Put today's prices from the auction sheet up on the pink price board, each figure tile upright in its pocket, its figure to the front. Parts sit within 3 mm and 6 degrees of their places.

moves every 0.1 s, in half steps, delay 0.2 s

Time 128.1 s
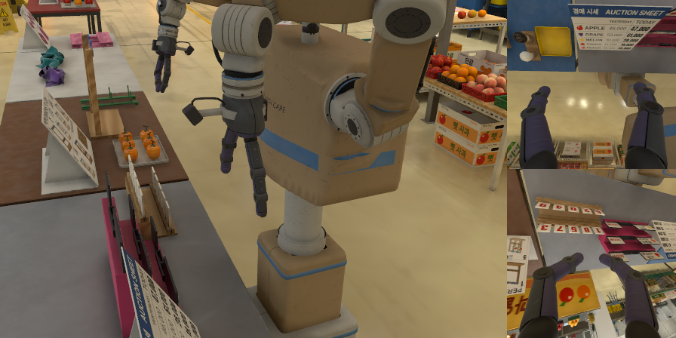C525 R428616628489592462551473418024t500479646i500520646e485558674 L492588430500600500461500592126t500575646i500426647e548518430

R509572443497450506500e446564495
R509562443501448508500e443552489
R509552445505446511500e442534483
R508544449507446511500e438522478
R505538458509446511500
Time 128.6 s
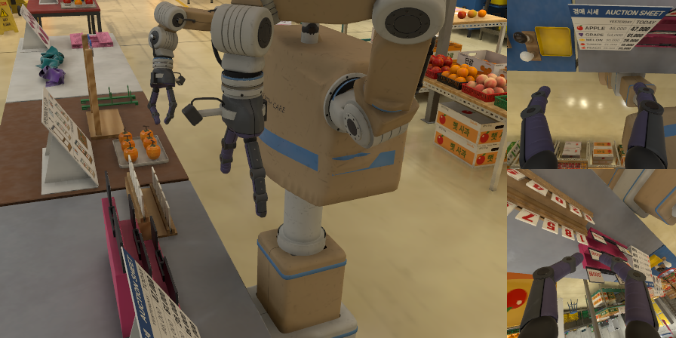C525 R430636613504592460585476454024t500479646i500520646e472573672 L492588430500600500461500592126t500575646i500426647e548518430

R504530468512448514500
R503524478514450514500e451502474
R499518488516452514500e455484472 Le496500498
R497512496518454514500e459474473
R493508505520456517500e465468472
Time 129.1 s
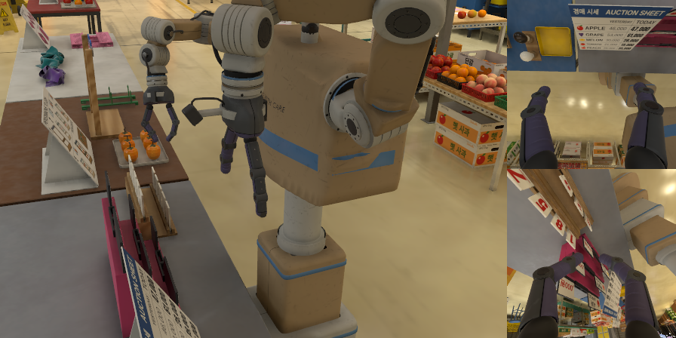C525 R430643607509595471599488490024t500479646i500520646e459574666 L492588430500600500461500592126t500575646i500426647e548518430

R492504513520462515500e473468476
R492500517519468510500e476472479
R492496519519472510500e480472481
R492494519517478508500e484476486
R494494517513482508500e490476487
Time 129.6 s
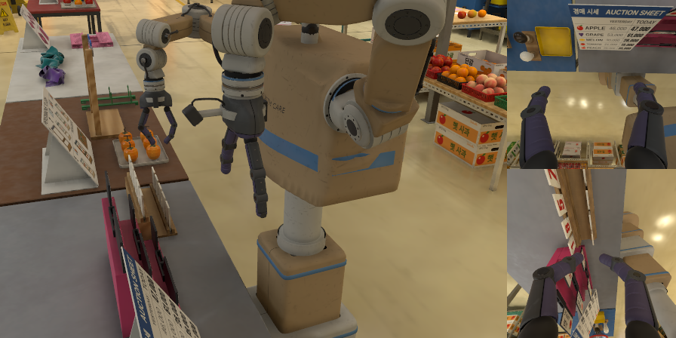C525 R427645611503600492597499524024t500479646i500520646e452567660 L492588430500600500461500592126t500575646i500426647e548518430

R494494515511486505500e491480489
R496494514510490503500e493486493
R499496508506494503500e495490493
R500496504
hold
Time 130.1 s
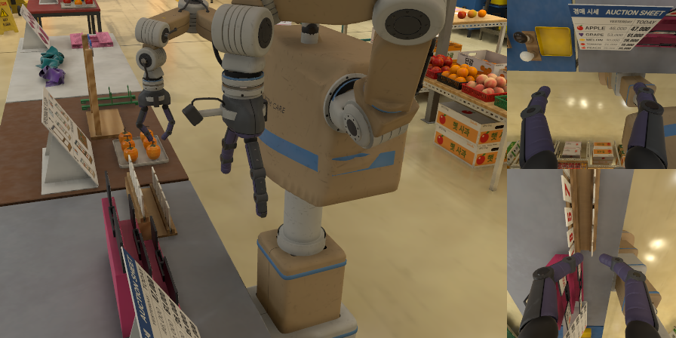C525 R425644615500600500594500533024t500479646i500520646e451563658 L492588430500600500461500592126t500575646i500426647e548518430

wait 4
R504498499
hold
R502496498
R502496498
hold
R504502499
R506518497
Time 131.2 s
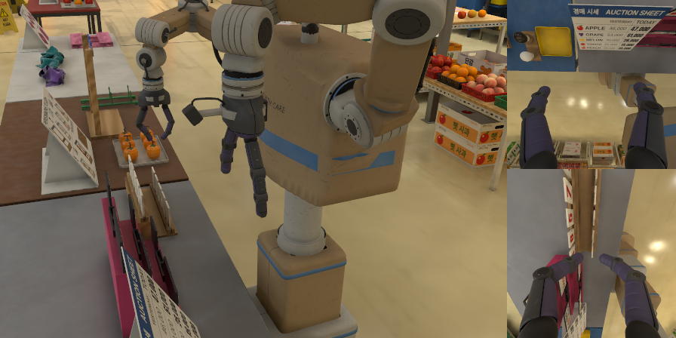C525 R425644614500600500594500533024t500479646i500520646e451562658 L492588430500600500461500592126t500575646i500426647e548518430

R509540493
R509568491
R509588489
R511602489e472544478
R509604491e476558483
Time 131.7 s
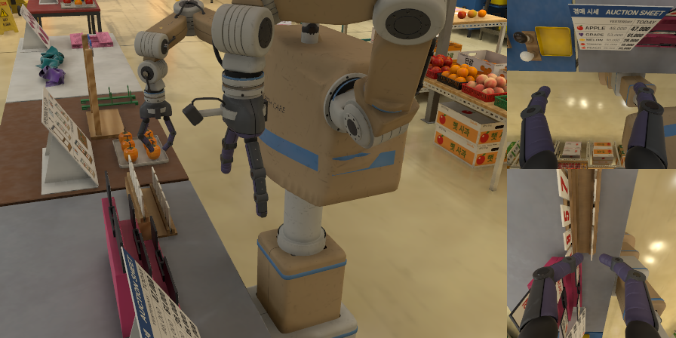C525 R426658613500600500594499533024t500479646i500520646e447566656 L492588430500600500461500592126t500575646i500426647e548518430

R506604497e484566486 Le496500501
R506604499e486566482
R504592499e486552480
R502582500e485542476
R502556500
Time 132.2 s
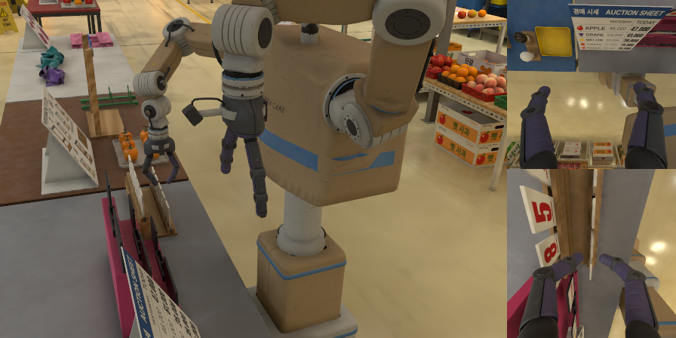C525 R427687611501600501594499533024t500479646i500520646e442581650 L492588430500600500461500592126t500575646i500426647e548518430

R502536500
R502516500
hold
hold
hold
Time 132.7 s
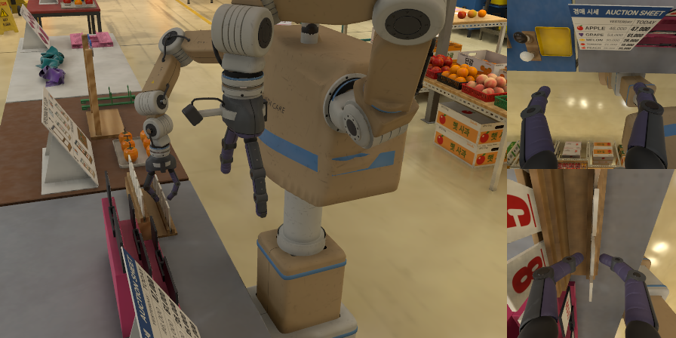C525 R427694611500600500594500533024t500479646i500520646e440585648 L492588430500600500461500592126t500575646i500426647e548518430

Rt500505500i500495500
hold
Rt500505500i500495500
Rt500505500i500495500
Rt500505500i500495500
Rt500505500i500495500
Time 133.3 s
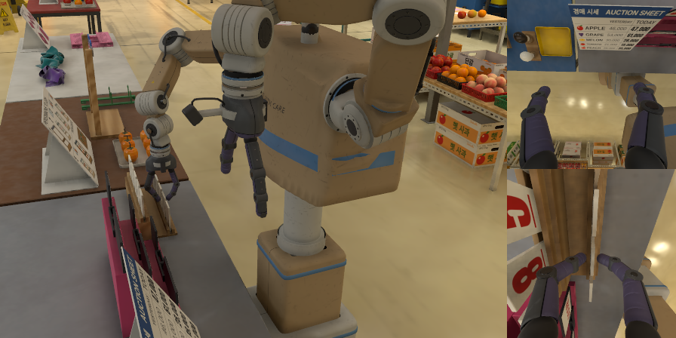C525 R427694611500600500594500533014t500485646i500515647e440585648 L492588430500600500461500592126t500575646i500426647e548518430

Rt500505500i500495500
Rt500505500i500495500
Rt500501500i500499500
Rt500503498i500493497
Rt500507496i500487494
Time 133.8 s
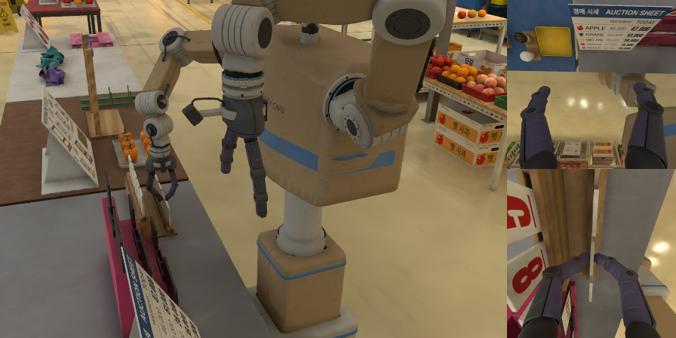C525 R427694611500600500594500533002t500491646i500510647e440585648 L492588430500600500461500592126t500575646i500426647e548518430

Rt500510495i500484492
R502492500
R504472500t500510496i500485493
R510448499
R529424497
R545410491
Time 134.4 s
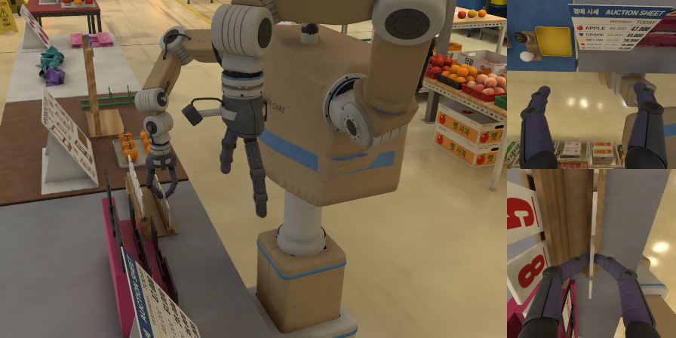C525 R428689612500600500594500533000t500492646i500508646e442583650 L492588430500600500461500592126t500575646i500426647e548518430

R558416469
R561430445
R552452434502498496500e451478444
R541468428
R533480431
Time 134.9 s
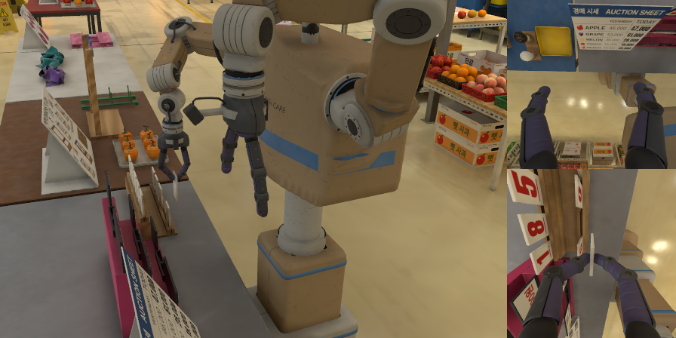C525 R442670601500600500594500534000t500492646i500508646e441576649 L492588430500600500461500592126t500575646i500426647e548518430

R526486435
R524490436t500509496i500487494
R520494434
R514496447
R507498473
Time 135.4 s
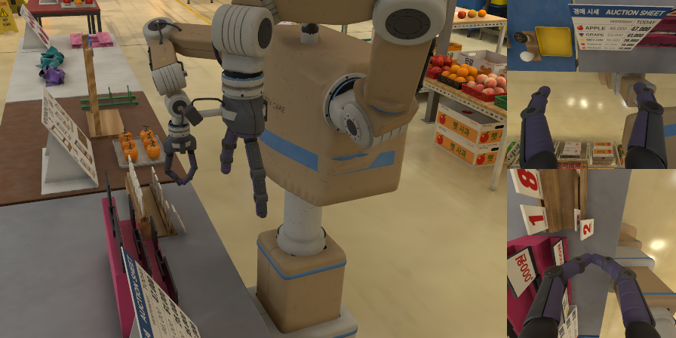C525 R447668584500600501594499534000t500494645i500506645e429575628 L492588430500600500461500592126t500575646i500426647e548518430

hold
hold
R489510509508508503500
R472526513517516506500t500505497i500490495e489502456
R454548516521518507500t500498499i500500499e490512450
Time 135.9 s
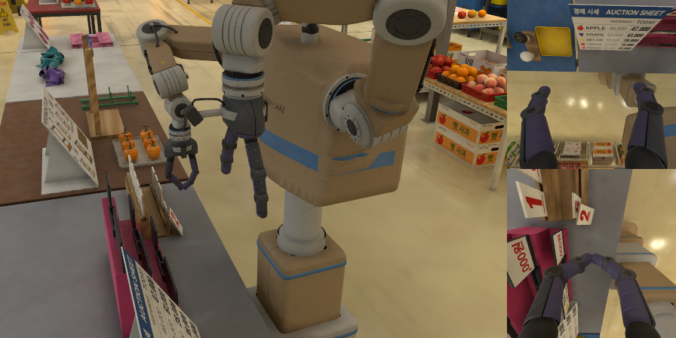C525 R446670583500600504595499531000t500494645i500506645e427575623 L493588430500600500461500592126t500575646i500426647e548518430

R445564521521518507500t500492501i500508501e493528455
R453574522521518509500t500492501i500509501e495546455
R466572516519518508500e498552449
R481558510511512505500i500504501e502548466
R493536505t500499500e505536489
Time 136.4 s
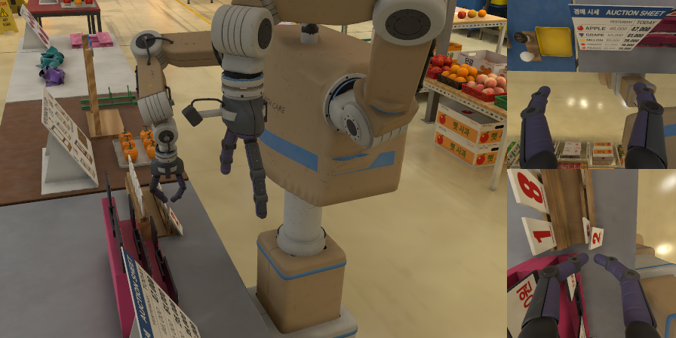C525 R434687587497597523599500514012t500485646i500514646e426584611 L492588430500600500461500592126t500575646i500426647e548518430

R500518504500500502500e502516496
Re500504496
R502498502500500502500
R502498502
hold
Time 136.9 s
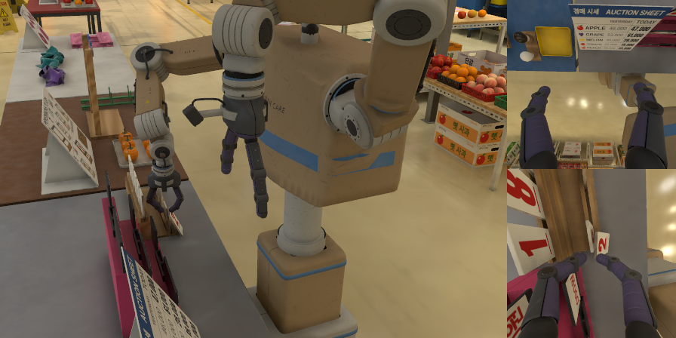C525 R434691588496597524599501514014t500485646i500515647e426588609 L492588430500600500461500592126t500575646i500426647e548518430

R508508501
R512516499
R514522502
R512522501
R512520501
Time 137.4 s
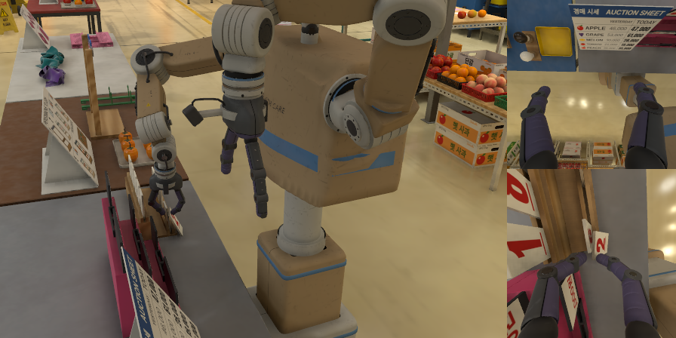C525 R435694588496597524599501514014t500485646i500515647e427590608 L492588430500600500461500592126t500575646i500426647e548518430

R510514501
R512504503
R516496504
R520492504
R524492505
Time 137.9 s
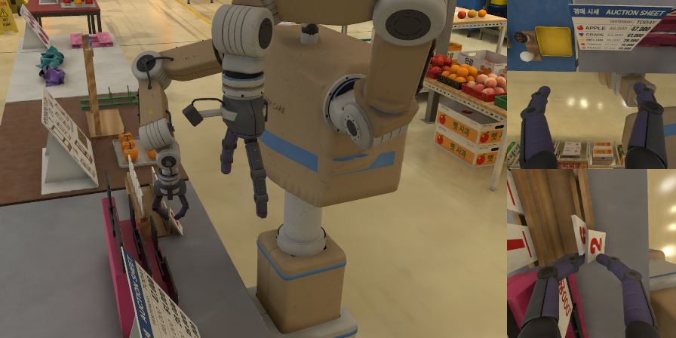C525 R438697588496597524599501514014t500485646i500515647e427593608 L492588430500600500461500592126t500575646i500426647e548518430

R524494505
R522496505
R519496506
R517498508
R515498508
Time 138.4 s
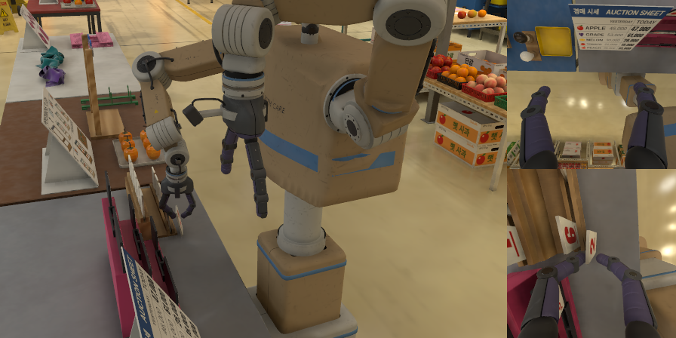C525 R443696589496597524599501514014t500485646i500515647e427594608 L492588430500600500461500592126t500575646i500426647e548518430

R511498505
hold
R504498502
hold
hold
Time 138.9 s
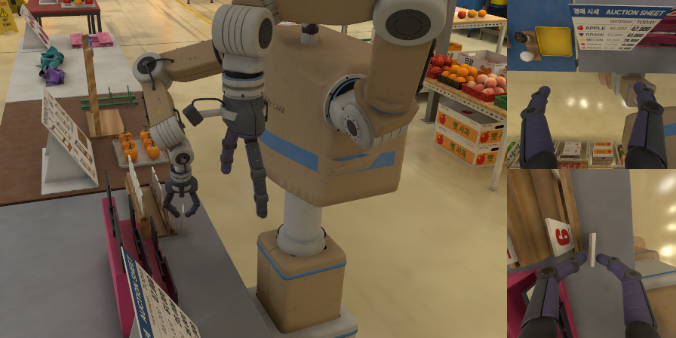C525 R445697590496597524599501514014t500485646i500515647e427594608 L492588430500600500461500592126t500575646i500426647e548518430

hold
hold
R502498502
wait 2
R500498502
hold
R502498502
hold
R501498504496500500500
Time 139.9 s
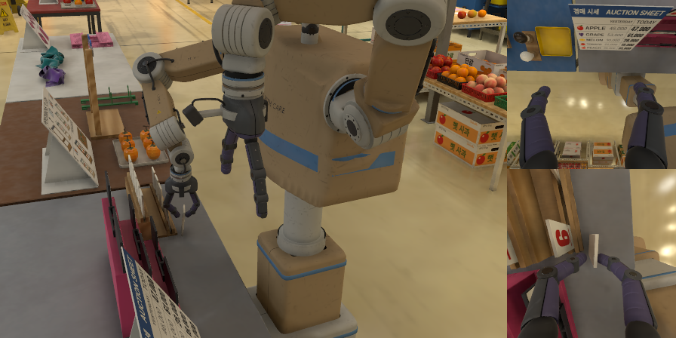C525 R445697590496597524599501514014t500485646i500515647e427594608 L492588430500600500461500592126t500575646i500426647e548518430

R501498510486500500500
R500498516478498499500
R500498520476498499500e523498595
R500498518476500499500e530500600
R500498516476500501500
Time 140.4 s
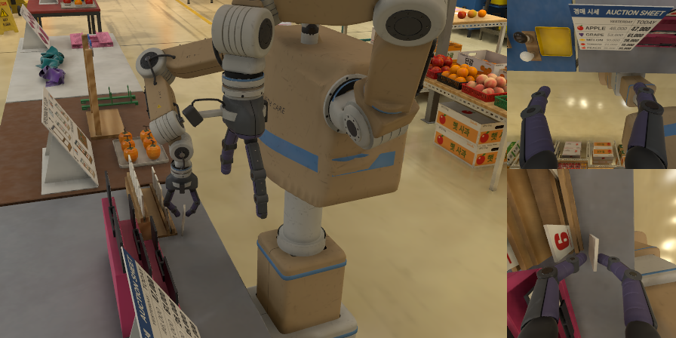C525 R445697593496599510599502514014t500485646i500515647e429593622 L492588430500600500461500592126t500575646i500426647e548518430

R501496512482500502500
R501496506490500501500
hold
hold
hold
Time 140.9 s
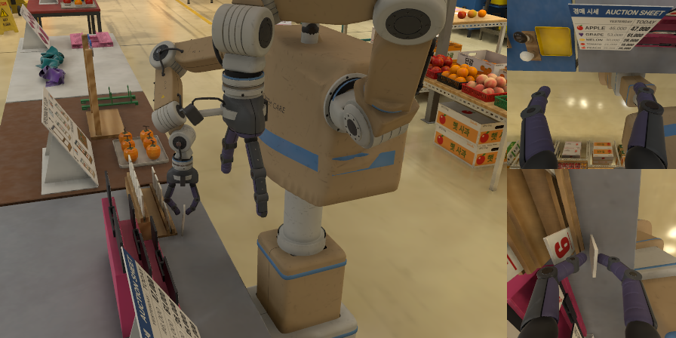C525 R444697595496600499599504514014t500485646i500515647e435593637 L492588430500600500461500592126t500575646i500426647e548518430

Rt500505500i500495500
hold
Rt500505500i500495500
Rt500505500i500495500
Rt500505500i500495500
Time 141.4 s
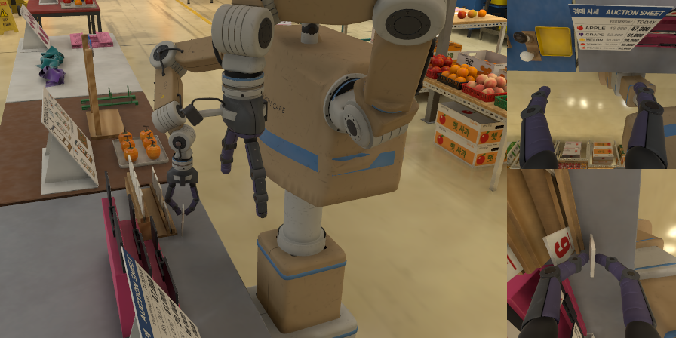C525 R445697595496600499599504514005t500490646i500511647e435593637 L492588430500600500461500592126t500575646i500426647e548518430

Rt500501499i500497498
Rt500504497i500491495
Rt500508495i500485492
R502486500t500511495i500484493
R502466500i500485493
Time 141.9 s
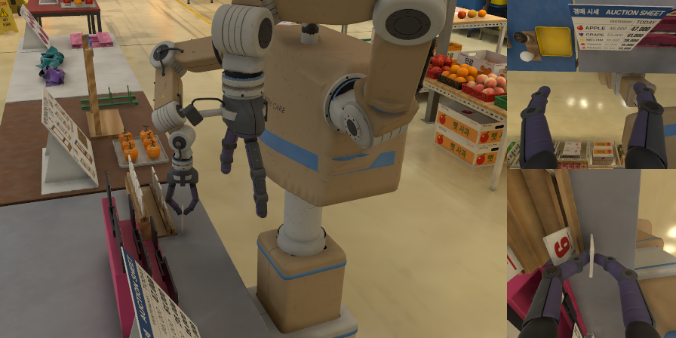C525 R445697595496600499599504514000t500491645i500508646e435593637 L492588430500600500461500592126t500575646i500426647e548518430

R502452486t500510496
R503452462
R501460440502498500500
R499468429502494498500
R493472423500492498500
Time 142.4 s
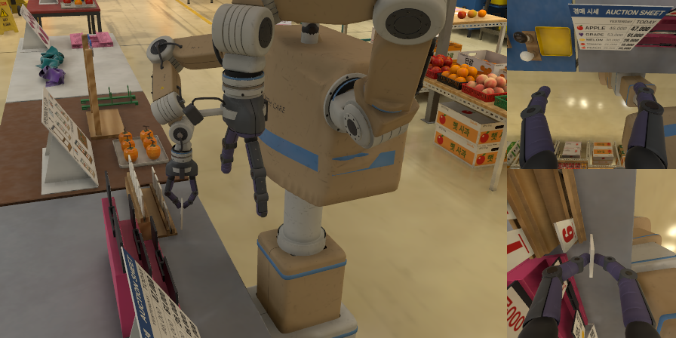C525 R445686586496600499599504515000t500492645i500508646e431588631 L492588430500600500461500592126t500575646i500426647e548518430

R492474420500490496500
R490476418502490496500
R487476412502490498500
R485480409500492498500e493484410
R485482406500492498500
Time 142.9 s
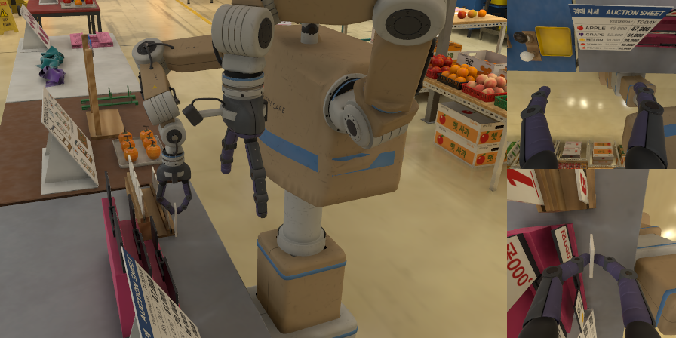C525 R442681567499600500597501522000t500492645i500508646e426585609 L492588430500600500461500592126t500575646i500426647e548518430

R488486404500490498500
R490492402498490498500
R493500412498490498500
R497512427500490498500
R502522454
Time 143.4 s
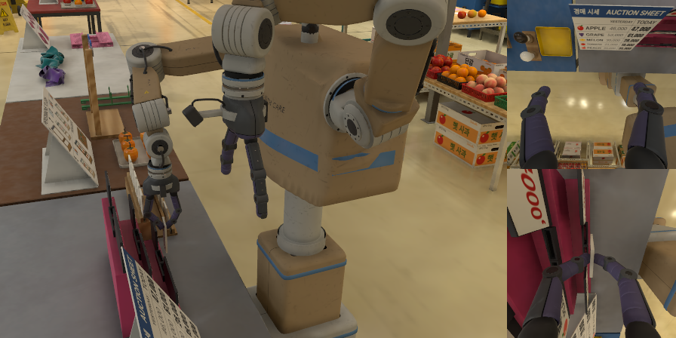C525 R439679540502600501595498531000t500492645i500508646e427584587 L493588429500600500461500592126t500575646i500426647e548518430

R502528480498496500500
R502524496
R502512504
hold
hold
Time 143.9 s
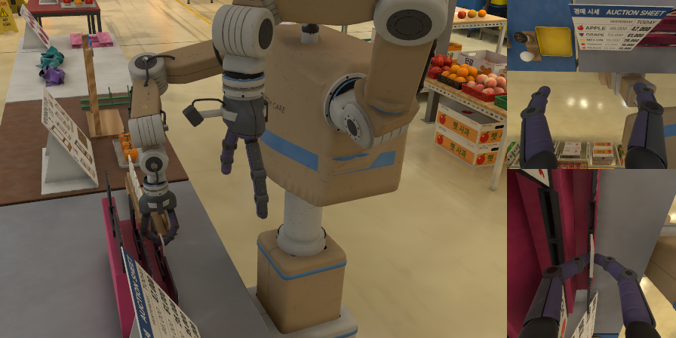C525 R439685535502600501594498534000t500492645i500508646e430588580 L493588430500600500461500592126t500575646i500426647e548518430

hold
R502498500
R500502498
R500506498
R502508500
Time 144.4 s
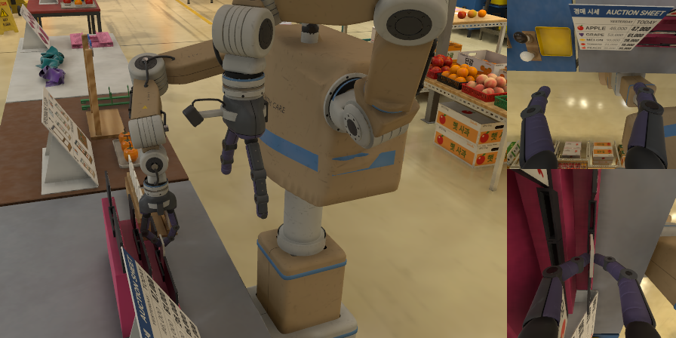C525 R439685535502600501594498534000t500492645i500508646e430588580 L493588429500600500461500592126t500575646i500426647e548518430

R502508502
R501510504
R501510504
R502510502
R502508502
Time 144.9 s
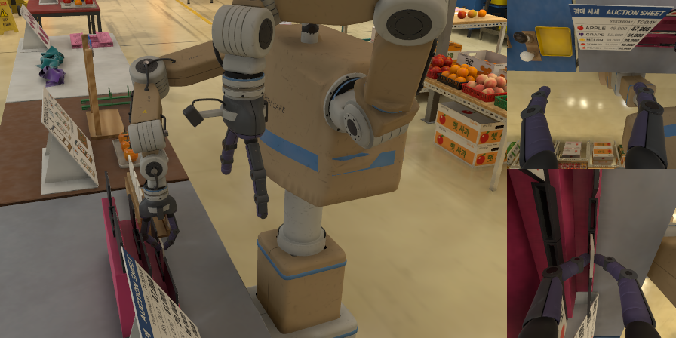C525 R439689535502600501594498534000t500492645i500508646e431590579 L493588430500600500461500592126t500575646i500426647e548518430

R502508502
R502508502
R502510502
R502506502
hold
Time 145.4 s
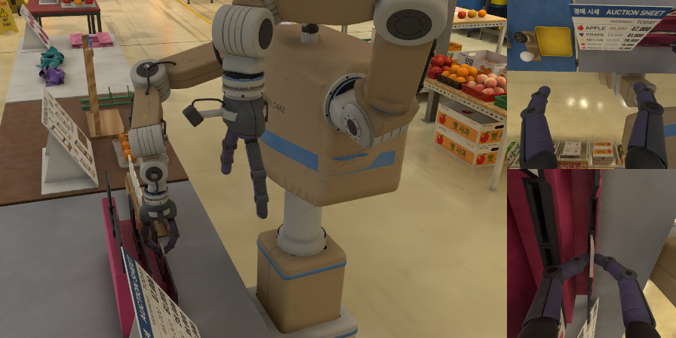C525 R439692534502600501594498534000t500492645i500508646e432592579 L493588429500600500461500592126t500575646i500426647e548518430

hold
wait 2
R500498504
hold
R501498504
hold
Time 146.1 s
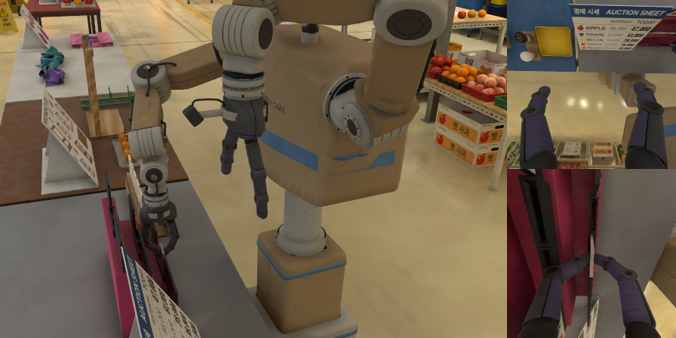C525 R439692534502600501594498534000t500492645i500508646e432592579 L493588430500600500461500592126t500575646i500426647e548518430

hold
Rt500510495i500486494
Rt500505498i500493497
Rt500500501i500499500
R501500504t500498500i500502500
R501498504t500496500i500504500
R503496504t500489499i500510499
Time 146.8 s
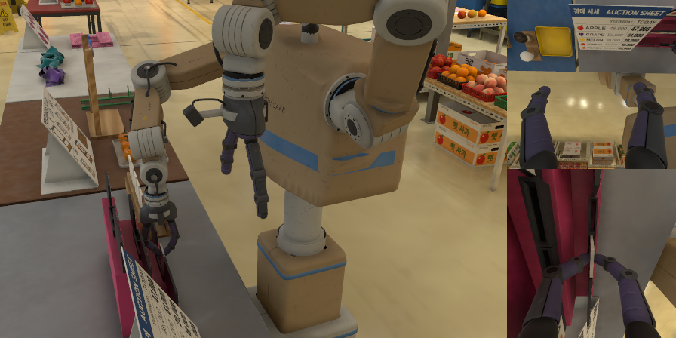C525 R439692535502600501594498534004t500490646i500510647e432592579 L493588429500600500461500592126t500575646i500426647e548518430

R506492503t500489500i500510500
R507482505t500493500
R505464505
R504448515
R506442537
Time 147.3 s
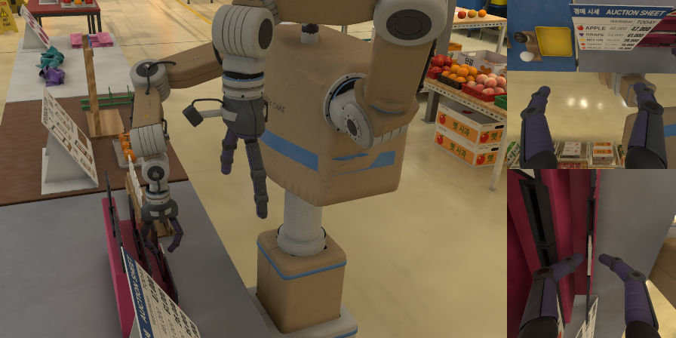C525 R440687535502600500594498534024t500479646i500520646e431590580 L493588429500600500461500592126t500575646i500426647e548518430

R503444561e477456556
R493454578
R483462589
R475470588
R469476585502500500500
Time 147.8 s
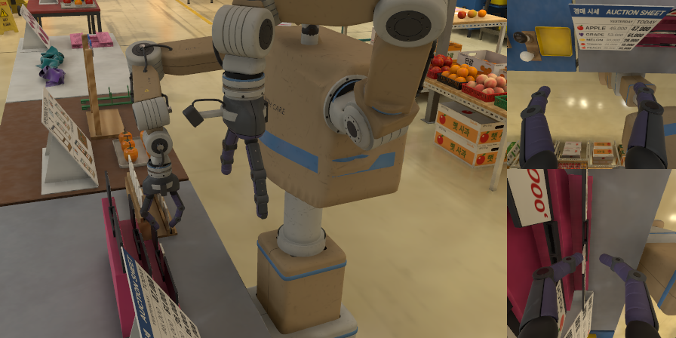C525 R438675552501600500594499534024t500479646i500520646e426581595 L493588430500600500461500592126t500575646i500426647e548518430

R467480585
R466482582
R462486582500500500500
R457488585
R455490589
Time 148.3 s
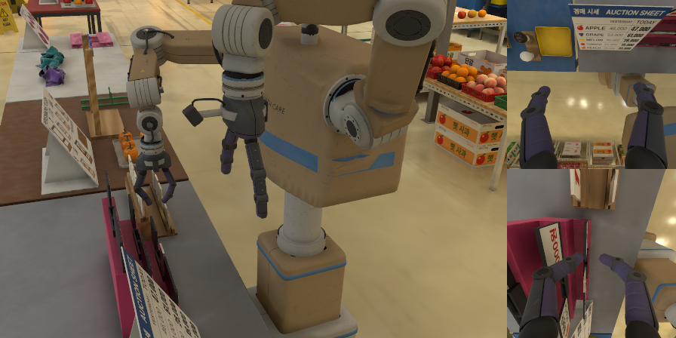C525 R429671571501600500594499534024t500479646i500520646e426577618 L492588430500600500461500592126t500575646i500426647e548518430

R452494593500502502500e527486574
R450498593
R448502596
R452510593
R463518574
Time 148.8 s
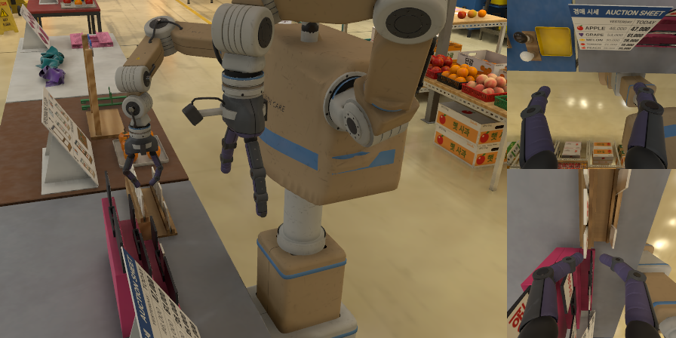C525 R415671597501600500594499533024t500479646i500520646e433574638 L492588430500600500461500592126t500575646i500426647e548518429

R478530550
R491536525
R499536508
R502526500
R502510498500500504500
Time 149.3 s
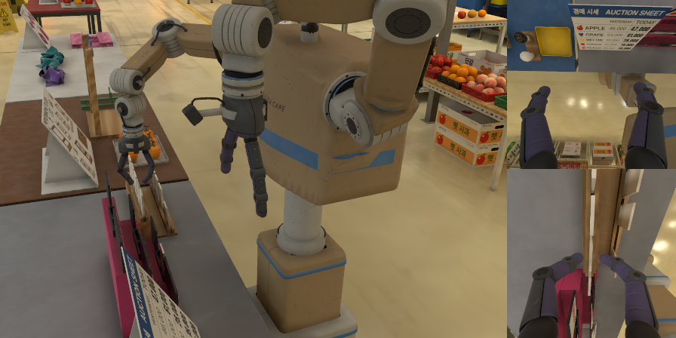C525 R410680606501600500594499533024t500479646i500520646e436578642 L492588430500600500461500592126t500575646i500426647e548518429

hold
hold
hold
hold
R504496497
hold
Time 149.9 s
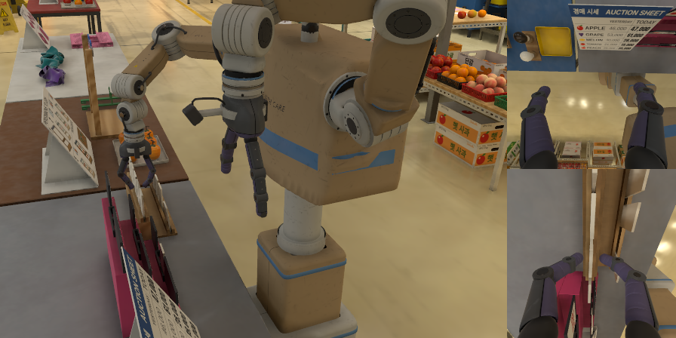C525 R410681606499600500594501533024t500479646i500520646e436579642 L492588430500600500461500592126t500575646i500426647e548518429

hold
hold
Rt500505500i500496500
hold
Ri500496500
Rt500504500i500496500
